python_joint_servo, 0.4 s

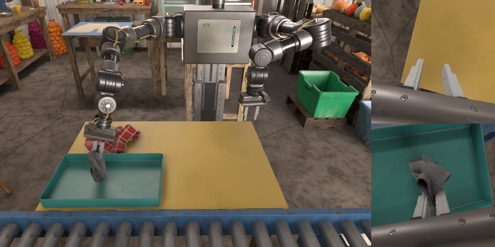R joints 94 38 -123 56 -52 -1 -69, 700 -515 930, 34 -22 -91, 0 -97 23, 10. L joints 100 17 -110 108 -71 4 8, 475 120 962, 0 0 -100, 12 -99 0, 36. Torso joints 783. Base. Camera 1460 -195 1572, -84 2 -55, 2 100 1
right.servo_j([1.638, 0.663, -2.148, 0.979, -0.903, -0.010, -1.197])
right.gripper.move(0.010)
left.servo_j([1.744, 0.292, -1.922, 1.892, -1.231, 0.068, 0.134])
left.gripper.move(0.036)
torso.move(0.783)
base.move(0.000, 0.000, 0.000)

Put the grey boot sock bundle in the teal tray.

right.servo_j([1.495, 0.640, -2.182, 0.723, -0.766, 0.112, -1.314])
right.gripper.move(0.005)
left.servo_j([1.744, 0.292, -1.922, 1.893, -1.231, 0.068, 0.134])
